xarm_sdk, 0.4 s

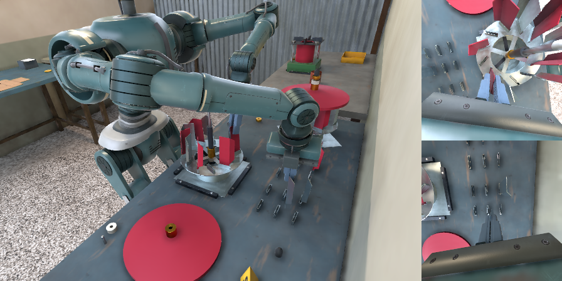R 565 -86 146, -3 19 -98, 99 15 0, 0. L 349 41 164, -4 -22 -97, -89 45 -7, 10. Base. Camera 663 -596 561, -46 72 -52, 86 51 -6
right.set_servo_cartesian([564.5, -85.7, 145.7, -179.9, -11.4, 98.8])
right.set_gripper_position(2)
left.set_servo_cartesian([348.8, 41.4, 164.4, -175.9, -12.4, -117.7])
left.set_gripper_position(78)
base.move(0.0, 0.0, 0.0)

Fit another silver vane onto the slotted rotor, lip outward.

right.set_servo_cartesian([502.7, -89.5, 161.9, -179.3, -10.2, 117.5])
left.set_servo_cartesian([349.3, 41.9, 172.4, -175.8, -12.4, -117.6])
left.set_gripper_position(102)
base.move(-0.2, 0.1, 0.0)
